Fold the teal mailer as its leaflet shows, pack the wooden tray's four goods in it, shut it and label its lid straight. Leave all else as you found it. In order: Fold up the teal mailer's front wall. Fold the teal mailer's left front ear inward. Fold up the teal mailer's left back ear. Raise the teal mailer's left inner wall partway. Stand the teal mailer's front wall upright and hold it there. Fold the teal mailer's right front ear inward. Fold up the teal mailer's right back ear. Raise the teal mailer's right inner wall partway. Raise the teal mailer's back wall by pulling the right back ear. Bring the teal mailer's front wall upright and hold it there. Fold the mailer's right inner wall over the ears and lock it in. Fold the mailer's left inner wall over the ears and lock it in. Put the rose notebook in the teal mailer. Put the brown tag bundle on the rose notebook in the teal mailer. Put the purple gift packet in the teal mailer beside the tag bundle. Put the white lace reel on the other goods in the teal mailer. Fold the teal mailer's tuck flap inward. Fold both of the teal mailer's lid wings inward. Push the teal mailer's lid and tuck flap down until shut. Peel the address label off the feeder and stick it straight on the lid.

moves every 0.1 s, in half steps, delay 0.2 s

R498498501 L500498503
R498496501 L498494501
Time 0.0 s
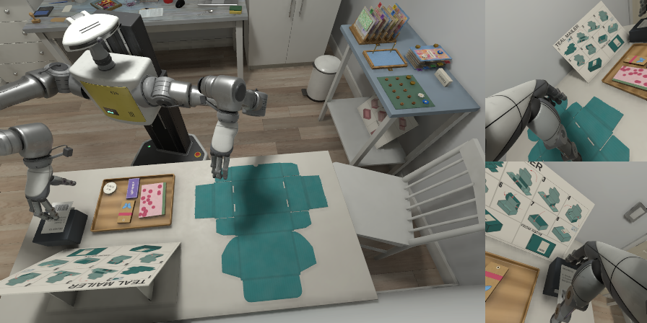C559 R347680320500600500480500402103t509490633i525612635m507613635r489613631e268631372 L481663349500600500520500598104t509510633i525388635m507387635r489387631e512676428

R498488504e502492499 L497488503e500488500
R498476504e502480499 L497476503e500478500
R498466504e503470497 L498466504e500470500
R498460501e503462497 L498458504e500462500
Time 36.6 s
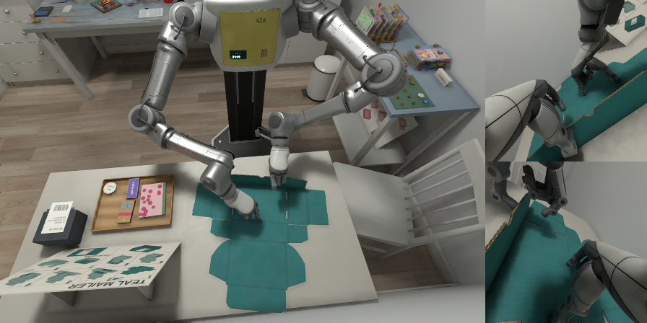C559 R502714321501600497586498450069t509489632i517603637m507548569r489545562e411659388 L529701345503595470508530595024t515478623i517423624m507453580r489457571e602610385

Rt501532503r500501499 L499502493t501495499
Rt501532503 L498502488
Rt501532503 L499502486
R487554503t501532503 L497500484
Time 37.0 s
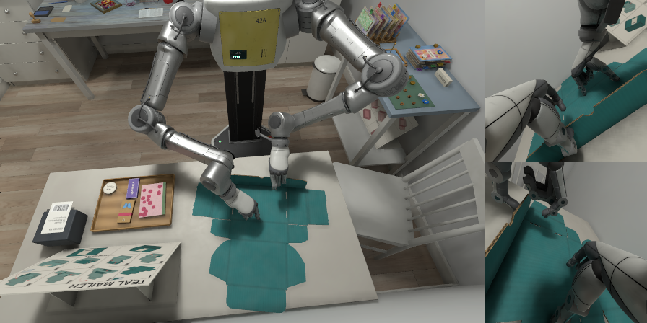C559 R502714321501600497587498450069t509490632i517602637m507548568r489546560e411659388 L529701345503595470508530595023t515477622i517423624m507453580r489457571e602610385

Rt501532503 L497500484
Rt501532503 L499502483t501495499
Rt501532503 L499502483
Rt501532503 L497502484
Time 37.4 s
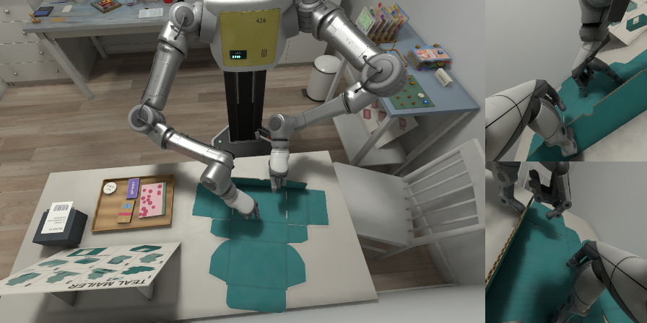C559 R502714321501600498587498450069t509490633i517602637m507548568r489546560e411659388 L529701343503595470508530595023t515477622i517423624m507453580r489457571e602610385

Rt501532503 L497504484
Rt501532503 L499506483
Rt501532503 L499506483e493496495
Rt501532503 L497506484t501495500
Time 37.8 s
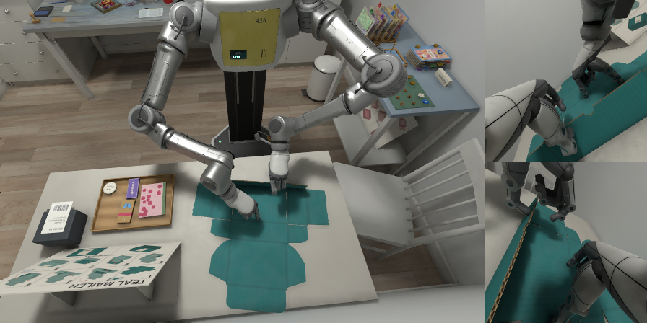C559 R502714321501600498587498450069t509490633i517602637m507548568r489546560e411659388 L529701340503595470508530595022t515477622i517423624m507453580r489457571e601610385

Rt501532503 L497506484
Rt501532503 L497508484
Rt501532503 L499508486
Rt501532503 L499508486
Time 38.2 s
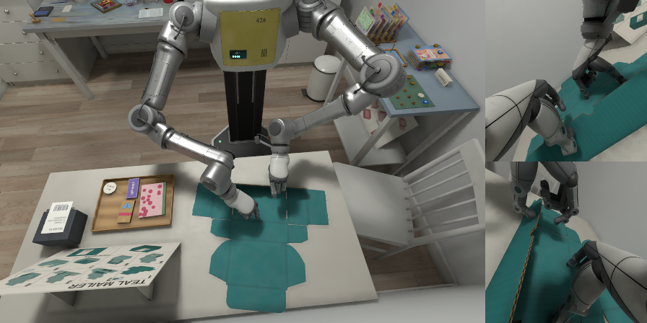C559 R502714321501600498587498450069t509490633i517602637m507548568r489546560e411659388 L529702338503595470508530595022t515476622i517423624m507453580r489457571e600609384

Rt501532503 L499510486
Rt501532503 L497510487
Rt501532503 L497510487t501497499
Rt501532503 L499512486
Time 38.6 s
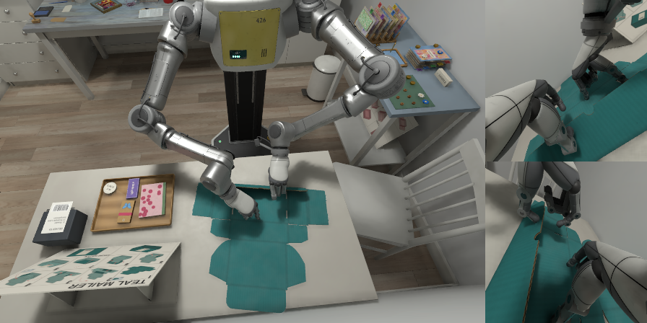C559 R502714321501600498587498450069t509490633i517602637m507548568r489546560e411659388 L529703336503595470508530595021t515475622i517423624m507453580r489457571e600610384

Rt501532503 L497510487
Rt501532503 L498508491t500498500
Rt501532503
Rt501532503
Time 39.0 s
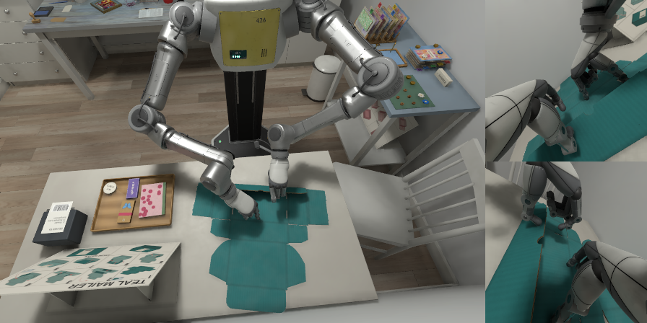C559 R502714321501600498587498450069t509490633i517602637m507548568r489546560e411659388 L528704334503595470508530595021t516475622i517423624m507453580r489457571e599612384

Rt501532503 L499504496t500499500
Rt502542501i501471501 L500502500502506499500
Rt503551499i502461500 L502500509504520499500e519482505
R487552503t503551498i502461499 L505498519504532499500t500500501e533474514
Rt503550498i502462499 L509496529504536499500
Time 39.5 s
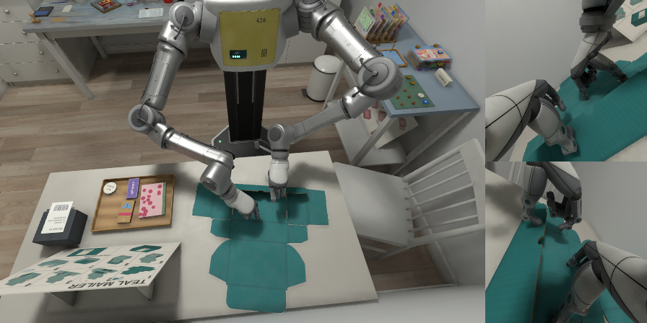C559 R502714321501600498587498450068t509491633i517602637m507548568r489546560e411659388 L528704334503595470510529595020t516474622i517423624m507453580r489457571e600611384

Rt503549497 L514500533506538498500t500501501
Rt503547497 L518504532506538498500
Rt503547497 L527508530506538498500t500501500
Rt503547497 L533514527506538498500e555496535
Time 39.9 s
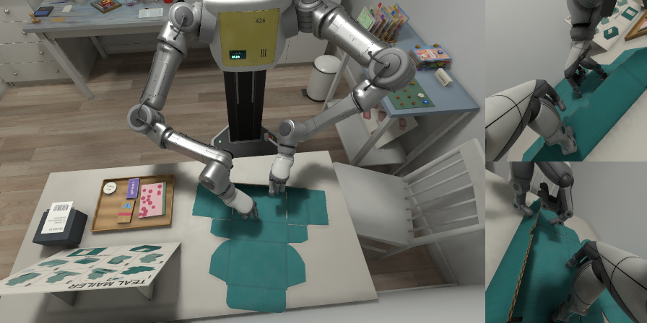C559 R501714321501600497586497449061t510496634i517598638m507548568r489546560e411659388 L530703341497596473534526590021t515475622i517423624m507453580r489457571e608607388

Rt503547497i502465498 L539520522506538498500e555504538
Rt503546497 L542522517506538498500e558512543
Rt503546497e514516504 L547522513506538498500e561522548
Rt502546497e514514504 L553526511506538498500e563536554
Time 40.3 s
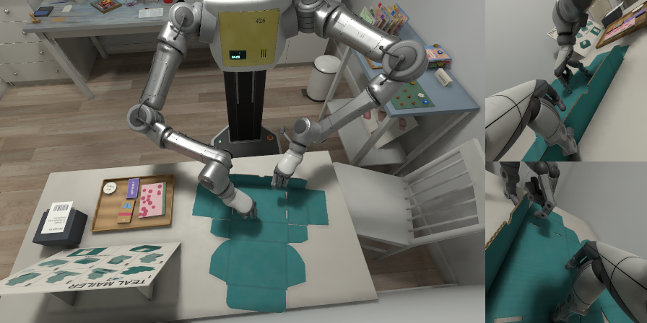C559 R501714322502600497586496449058t510497634i517594639m507548568r489546560e410660389 L536704348493597477558523578022t515476622i517423624m507453580r489457571e619606395

Rt502546497 L559526508504538499500
Rt502546497 L563524507501536502500
Rt502547497 L561518504498530504500
Rt502547497 L538510499
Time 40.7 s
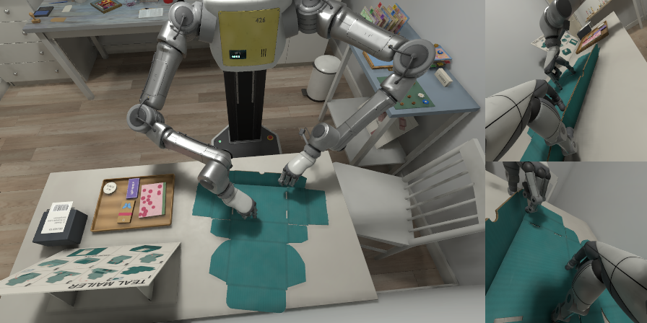C559 R501714322503600497586496449058t510496634i516593639m507548568r489546560e410659389 L546708351489598482578520560022t515476622i517423624m507453580r489457571e632613406

Rt502547497
Rt502547497
Rt502547497
Rt502547497
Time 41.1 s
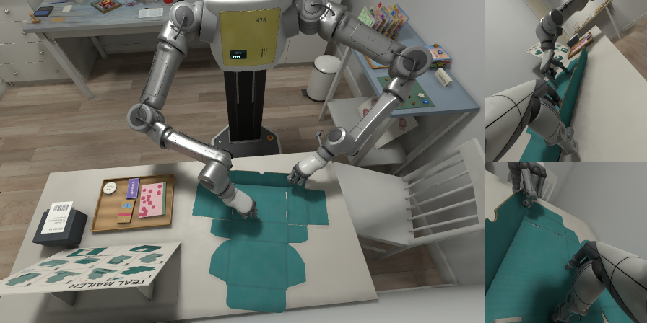C559 R501714322503600497586496450058t510496634i516592639m507548568r489546560e410660389 L554710352485597482584522549022t515476622i517423624m507453580r489457571e641625418

Rt502547497
Rt502547497 L499506493
Rt502547497 L500508490
Rt502547497
Rt502547497
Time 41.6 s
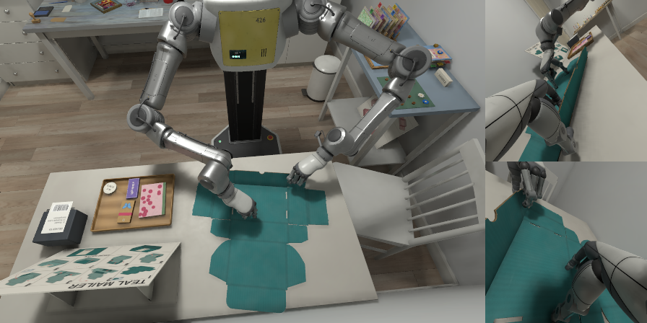C559 R501714322503600497586496450058t510496634i516593639m507548568r489546560e410660389 L554710352485597483584522549022t515476622i517423624m507453580r489457571e641626418

Rt502547497
Rt502547497
R496556501t502547497 L501502486
R496550501t502547497 L501494463
R496544501t502547497 L497486440
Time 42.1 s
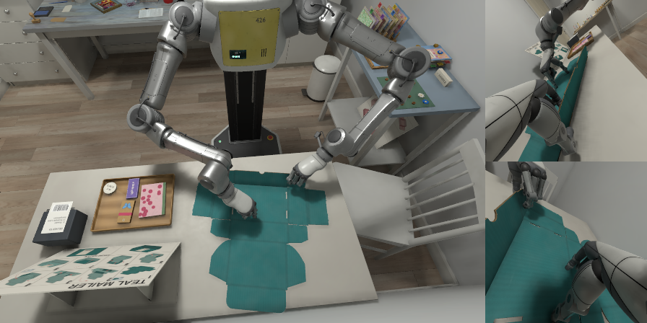C559 R501714322503600497586496450058t510496634i516593639m507548568r489546560e410660389 L554711352485597483584522549022t515476622i517423624m507453580r489457571e641626418

Rt502547497 L484484427
Rt502547497 L473488429
Rt502547497 L458490439500502500500
Rt502547497 L446492454
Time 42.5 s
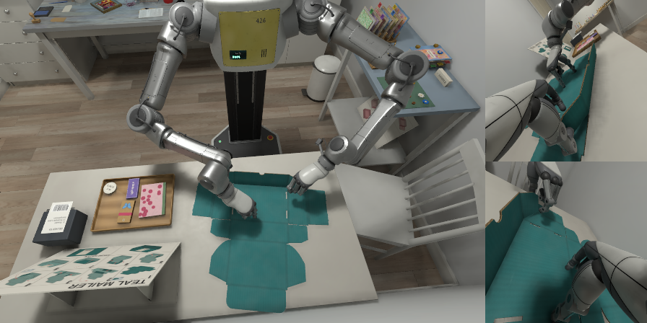C559 R501714322503600497586496449058t510496634i516593639m507548568r489546560e410659389 L552707339485597483584522549022t515476622i517423624m507453580r489457571e637626413

Rt502547497 L437494471
Rt502547497 L434496489
Rt502547497 L436496511
Rt502547497 L442496527t500499499
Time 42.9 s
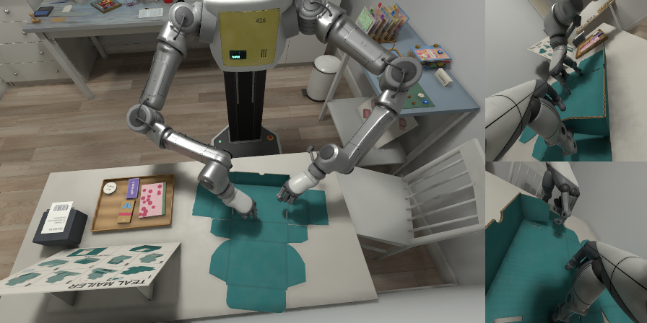C559 R501714322503600497586496449058t510496634i517593639m507548568r489546560e410659389 L540705332485597483585522548023t515477622i517423624m507453580r489457571e627625403

Rt502547497 L452500537
Rt502546497 L461508540
Rt502546497 L471514540t500499500
Rt502546497 L481516537
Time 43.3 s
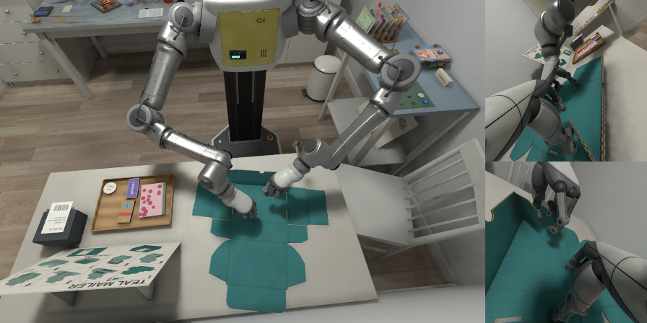C559 R501714322503600497586496449058t510496634i517593639m507548568r489546560e410659389 L528705338485597483585522549022t515476622i517423624m507453580r489457571e621618396

Rt502546497 L489516530
Rt502546497 L492514522
Rt502546497 L496510511
Rt502546497 L502502496
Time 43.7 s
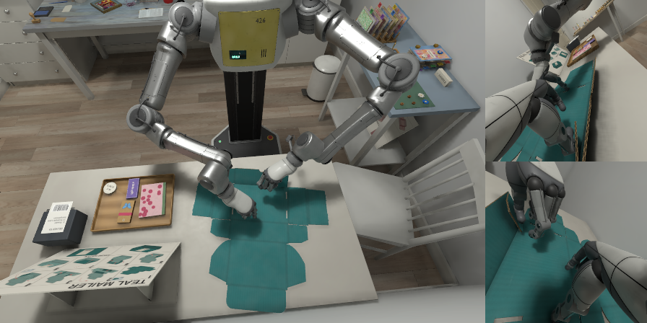C559 R501714322503600497586496449058t510496634i517593639m507548568r489546560e410659389 L524708346485597483585522548022t515476622i517423624m507453580r489457571e619616394

Rt502546497 L511488470
Rt502546497 L523480450
Rt502546497 L536482447
Rt502546497 L548488455
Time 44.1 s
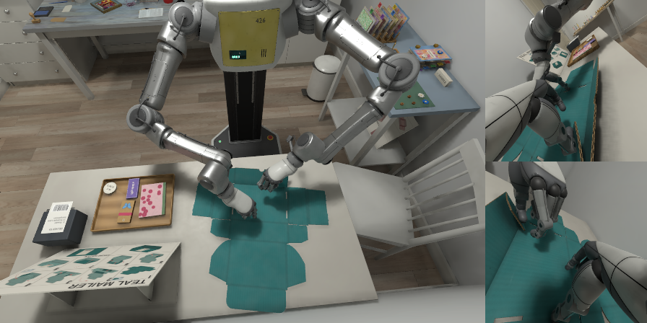C559 R501714322503600497586496449058t510496634i517593639m507548568r489546560e410659389 L525706343485597483585522548022t515476622i517423624m507453580r489457571e619616395

Rt502546497 L557492466
Rt502546497 L560496479
Rt502546497 L558502491
Rt502546497 L549506488e526526528
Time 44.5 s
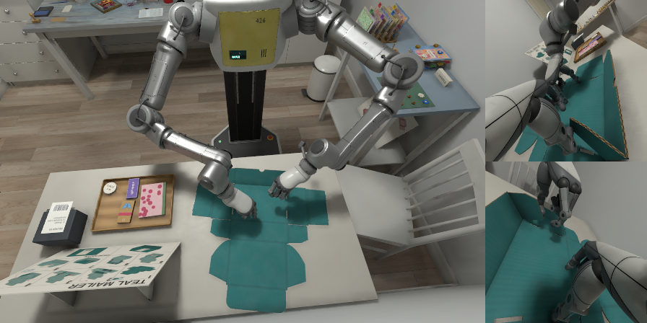C559 R501714322503600497586496449058t510496634i517593639m507548568r489546560e410659389 L536703335485597483585522548022t515476622i517423624m507453580r489457571e624619399

Rt502546497 L532508448502498499500e497530503
Rt502546497 L523510408503498497500e466534474
Rt502546497 L520514395502500496500e451538465
Rt502546497 L528516396502500496500
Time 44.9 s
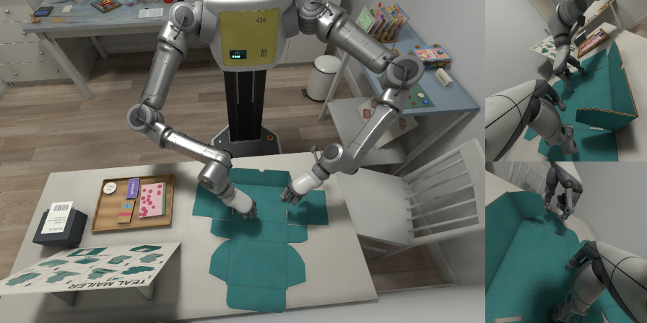C559 R501714322502600497586496449058t510496634i516593639m507548568r489546560e410659389 L545704328485598484585521549022t515476622i517423624m507453580r489457571e628624403

Rt502546497 L538522401
Rt503546497 L546528405500498497500
Rt502546497 L552530405501498494500
Rt502546497 L545526419
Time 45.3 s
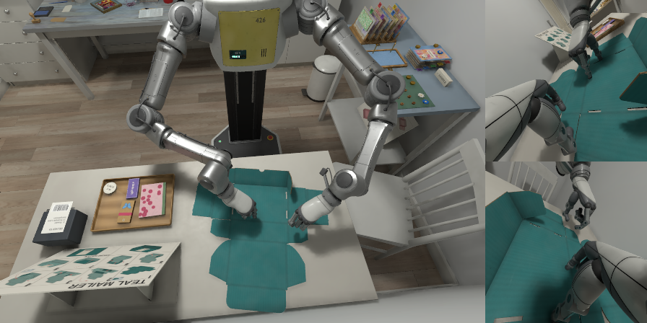C559 R501714322503600497586496449058t510496634i517593639m507548568r489546560e410659389 L552708307487598486585519549022t515476622i517423624m507453580r489457571e617633396

Rt502546497 L523516452
Rt502546497
Rt503546497
Rt503546497 L502502496
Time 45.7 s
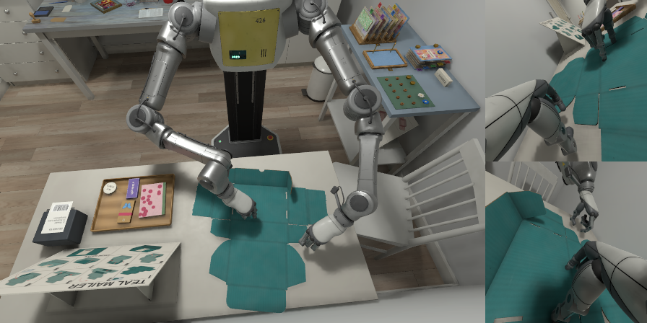C559 R501714322503600497586496449058t510496634i517593639m507548568r489546560e410659389 L559712294489598486585517550022t515476622i517423624m507453580r489457571e601642390

Rt502546497
Rt502546497
Rt502546497
Rt502546497
Rt502546497 L502502499
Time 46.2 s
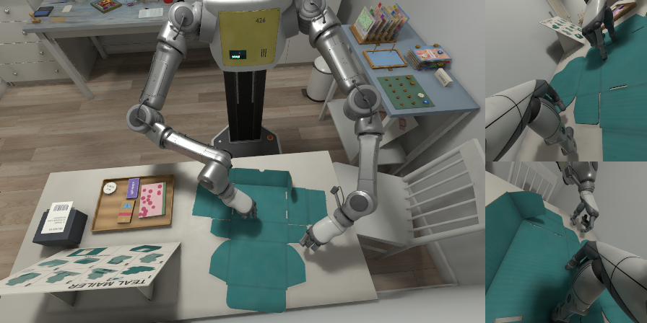C559 R501714322503600497586496449058t510496634i517593639m507548568r489546560e410659389 L559711293489598485585517550022t515476622i517423624m507453580r489457571e600641390

Rt502546497 L500502500
Rt502546497
Rt502546497
Rt502546497
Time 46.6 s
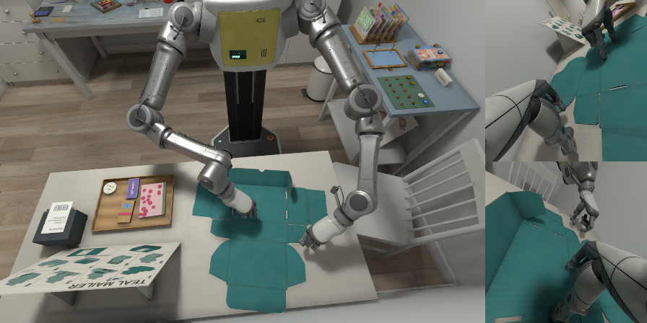C559 R501714322503600497586496449058t510496634i516593639m507548568r489546560e410659389 L559711294490598485585516550022t515476622i517423624m507453580r489457571e601641390

Rt502546497
Rt502546497 L496516498
Rt502546497 L487532497
Rt502546497 L483534498
Rt502546497 L486524499
Rt502546497 L489512499
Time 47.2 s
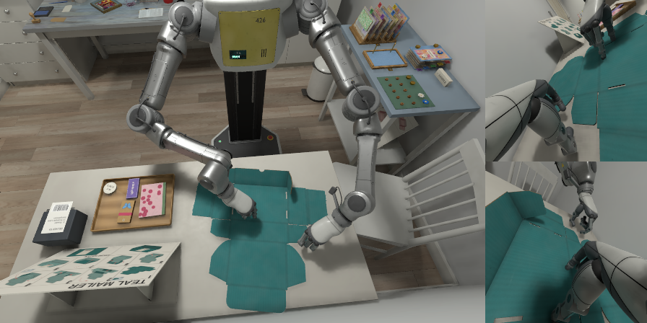C559 R501714322503600497586496449058t510496634i517593639m507548568r489546560e410659389 L558714294489598485585517550022t515476622i517423624m507453580r489457571e599643390

Rt502546497 L482508500t500501501
Rt502546497 L482508500
Rt502546497
Rt502546497 L494506499
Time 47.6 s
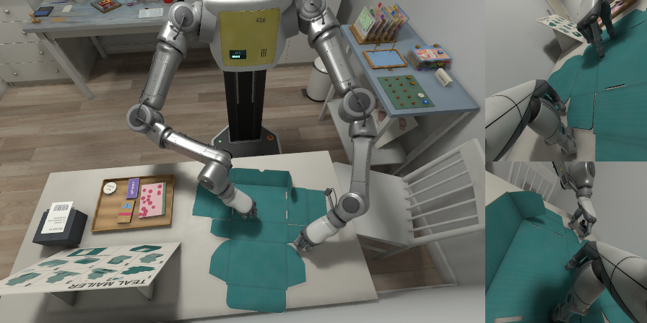C559 R501714322503600497586496449058t510496634i516593639m507548568r489546560e410659389 L555716294490598485585516550021t515476621i517423624m507453580r489457571e597645390

Rt502546497 L496504501t500498501
Rt502546497 L496502501
Rt502546497 L499500498
Rt502546497 L506500498t501497500
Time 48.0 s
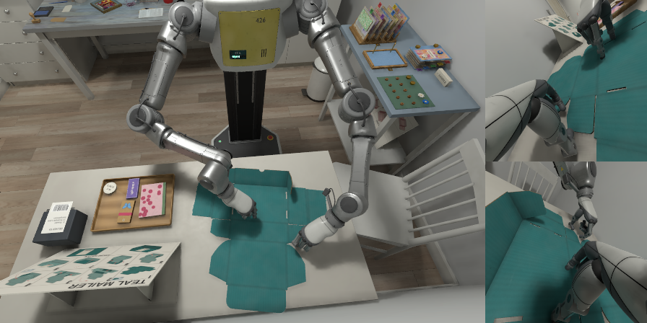C559 R501714322503600497586496449058t510496634i516593639m507548568r489546560e410659389 L554716294490598485585516550024t515478622i517423624m507453580r489457571e597644390

Rt502546497 L516500497
Rt502546497 L519506498
Rt502546497 L509512498t500500499
Rt502546497 L493512498
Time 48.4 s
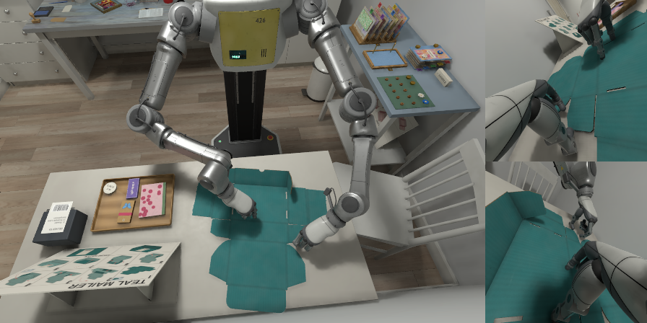C559 R501714322503600497586496449058t510496634i517593639m507548568r489546560e410659389 L555715294490598485585516550022t515476623i517423624m507453580r489457571e598644390

Rt502546497 L482508500t500501500
Rt502546497 L482506500
Rt502546497 L490502498t500501501
Rt502546497 L493500498
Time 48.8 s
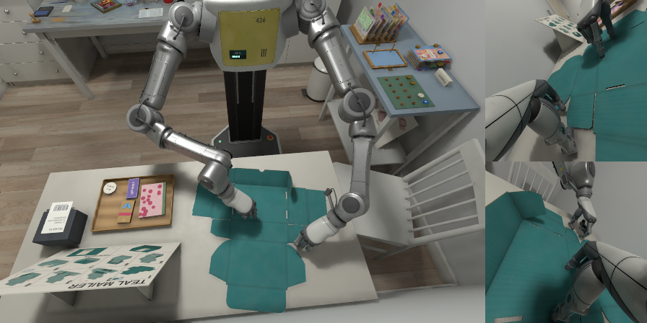C559 R501714322503600497586496449058t510496634i516593639m507548568r489546560e410659389 L555716294489598485585516550022t515476621i517423624m507453580r489457571e597645390

Rt502546497 L494498499
Rt502546497 L497492500t500498500
Rt502546497 L496486498t501497500
Rt502546497 L494482499t501496499
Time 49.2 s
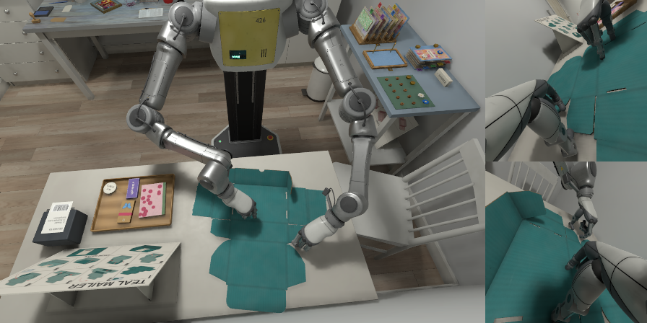C559 R501714322503600497586496449058t510496634i517593639m507548568r489546560e410659389 L554716294490598485585516550024t515479623i517423624m507453580r489457571e597644390

Rt502546497 L492478499
Rt502546497 L489478499t501495499
Rt502546497 L487476500t501495499
Rt502546497 L483478501
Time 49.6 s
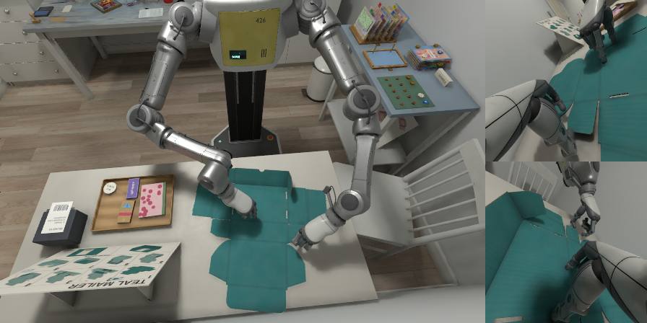C559 R501714322503600497586496449058t510496634i516593639m507548568r489546560e410659389 L553712294490598485585516550024t515478623i517423624m507453580r489457571e600641390

Rt502546497 L480480501t501495499
Rt502546497 L484486500t501495499
Rt502546497 Lt501494499
Rt502546497 L496504498
